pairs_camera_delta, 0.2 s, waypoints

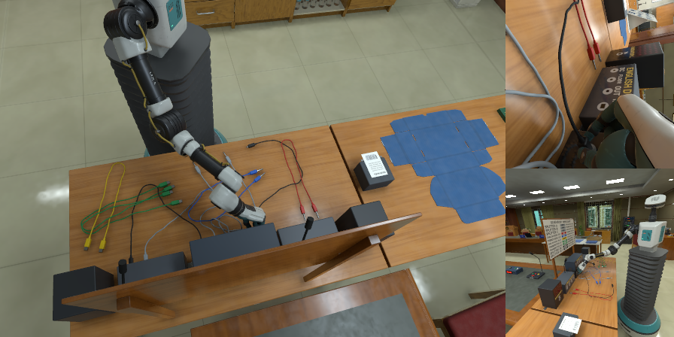R 12 235 1202, 10 87 48, 95 -22 20, 1, tips 15 36 124, 16 59 126, 7 45 63, -11 43 55, -22 42 51. Base. Camera 1231, 8 -45 -89

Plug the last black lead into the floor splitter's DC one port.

position x=-1 y=-2 z=+0 rotation rx=+0.0 ry=+0.1 rz=+0.1 grip=+3 thumb thumb_x=+0 thumb_y=-3 thumb_z=+0 index index_x=-1 index_y=+3 index_z=+0 middle middle_x=+0 middle_y=+0 middle_z=+0 ring ring_x=+1 ring_y=-1 ring_z=+0 little little_x=+0 little_y=+0 little_z=+0 | base forward=+0 left=+0 turn_left=+0.0
